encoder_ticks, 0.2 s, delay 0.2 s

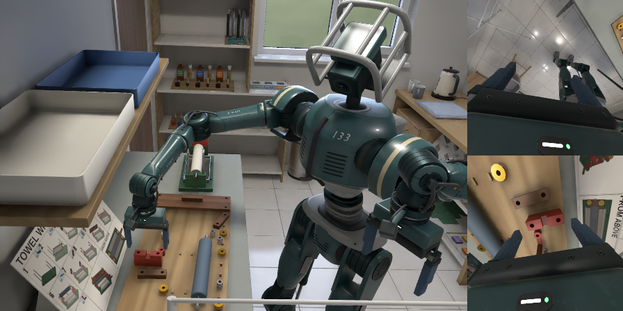R joints 79 30 -95 65 -94 77 -21, 570 -213 89, 0 0 -100, 84 -54 0, 99. L joints 19 104 5 121 115 -103 33, 298 388 370, 0 0 -100, 0 -100 0, 110. Torso joints 486. Base. Camera 864 690 887, -48 -74 -47, -85 53 4
2951,2394,965,2793,977,2919,1809,99,2265,3235,2108,3429,3357,874,2418,110,486,0,0,2048

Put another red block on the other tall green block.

2912,2374,957,2753,964,2879,1793,99,2266,3234,2107,3429,3357,874,2418,110,486,0,0,2048
